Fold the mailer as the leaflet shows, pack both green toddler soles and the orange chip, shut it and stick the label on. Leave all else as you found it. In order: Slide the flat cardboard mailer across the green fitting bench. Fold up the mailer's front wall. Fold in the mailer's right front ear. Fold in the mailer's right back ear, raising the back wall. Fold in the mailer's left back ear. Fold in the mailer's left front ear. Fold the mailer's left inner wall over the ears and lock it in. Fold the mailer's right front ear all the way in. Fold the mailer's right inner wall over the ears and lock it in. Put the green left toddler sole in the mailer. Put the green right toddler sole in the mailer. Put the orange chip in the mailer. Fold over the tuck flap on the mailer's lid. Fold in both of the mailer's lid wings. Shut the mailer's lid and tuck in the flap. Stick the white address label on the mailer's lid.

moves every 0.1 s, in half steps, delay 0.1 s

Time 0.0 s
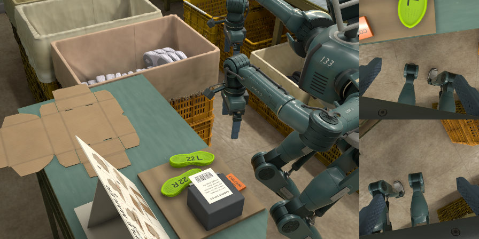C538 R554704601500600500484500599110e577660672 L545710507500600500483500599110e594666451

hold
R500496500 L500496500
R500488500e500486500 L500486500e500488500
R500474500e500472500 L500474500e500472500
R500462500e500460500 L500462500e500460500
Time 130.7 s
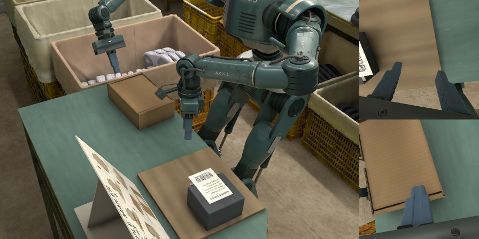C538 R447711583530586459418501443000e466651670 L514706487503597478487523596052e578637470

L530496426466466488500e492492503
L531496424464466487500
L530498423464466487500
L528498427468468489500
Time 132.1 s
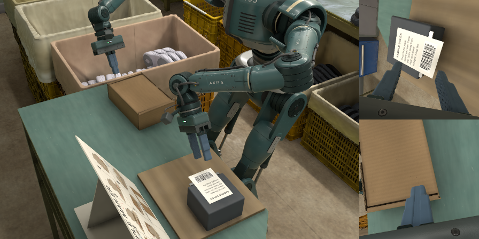C538 R447711583529587459419500442000e466651670 L524705463529581449459558570052e575637471

L495526496
L492552489500498500500
L497556483
L506542478
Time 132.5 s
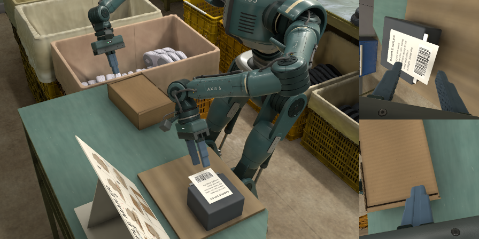C538 R447712583529587459419500442000e466651670 L523713461530581450459559570052e573640471

L514534476e505508498
L515530474
L509512482
R500502500 L506496492
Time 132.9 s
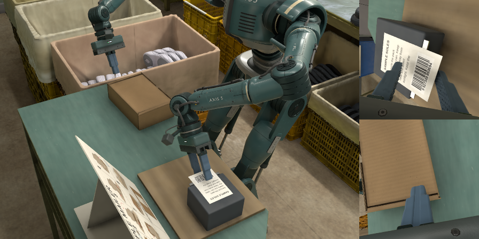C538 R447711583529587459419500442000e466651670 L525718456530581450459559570052e575642471

L502480496
L502474496
L500480500
L498490504498500499460
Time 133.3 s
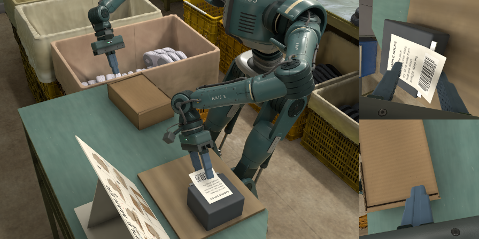C538 R447712583529587459419500442000e466651670 L526714456530581450459558570052e577640470

L496494505498500499460
L496496503500500500460
L498498504500500500460
L499498502500500500467
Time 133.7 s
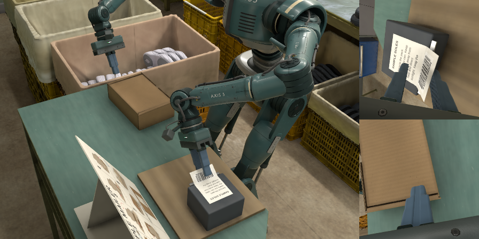C538 R447712583529587459419500442000e466651670 L525713457530581449459559569024e576640471

L499498502
hold
L499500502
L501498498
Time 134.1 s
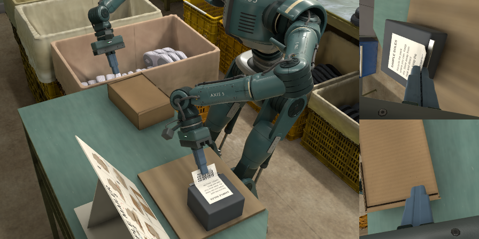C538 R447712583529587459419500442000e466651670 L525713457530581449459559569000e576640471

L506484492
L509468485
L512460479
L509458485
